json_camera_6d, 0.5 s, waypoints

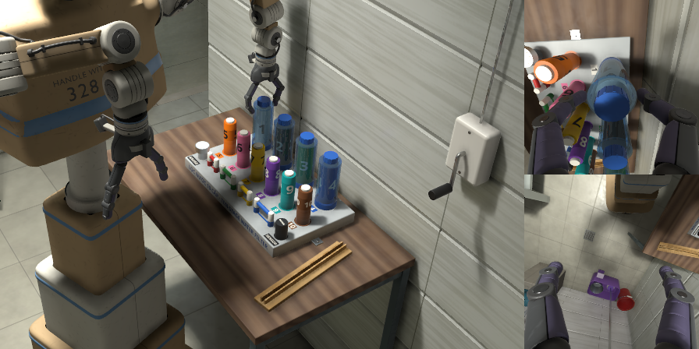R -236 34 1423, -4 79 61, 61 -47 64, 126, tips 0 -74 146, 0 74 147. L 4 -207 2268, -4 79 61, 83 -31 46, 65, tips 0 41 146, 0 -41 146. Base. Camera 1410, 4 -79 -61
{"right": {"position": [-0.236, 0.034, 1.423], "rotation": [-0.795, -0.396, 0.460, 0.605, -0.467, 0.645], "gripper": 0.126, "thumb": [0.000, -0.074, 0.146], "index": [0.000, 0.074, 0.147]}, "left": {"position": [0.004, -0.207, 2.268], "rotation": [-0.552, -0.527, 0.646, 0.833, -0.313, 0.457], "gripper": 0.065, "thumb": [0.000, 0.041, 0.146], "index": [0.000, -0.041, 0.146]}, "base": [0.000, 0.000, 0.000]}

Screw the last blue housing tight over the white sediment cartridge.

{"right": {"position": [-0.237, 0.033, 1.423], "rotation": [-0.795, -0.395, 0.461, 0.606, -0.467, 0.644], "gripper": 0.126, "thumb": [0.000, -0.074, 0.146], "index": [0.000, 0.074, 0.147]}, "left": {"position": [0.004, -0.206, 2.269], "rotation": [-0.987, 0.064, -0.145, -0.153, -0.614, 0.774], "gripper": 0.065, "thumb": [0.000, 0.041, 0.146], "index": [0.000, -0.041, 0.146]}, "base": [-0.001, 0.000, 0.000]}
